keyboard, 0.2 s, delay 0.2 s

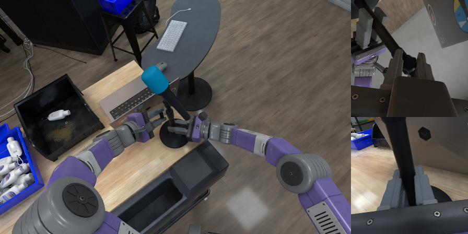R -94 774 369, -97 9 23, 24 0 97, 21. L -123 661 360, 56 49 66, -18 -71 68, 24. Camera 1752, -9 88 47, 99 10 0

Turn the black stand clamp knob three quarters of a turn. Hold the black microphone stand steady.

R> x21 L> r1 i14 j4 x23
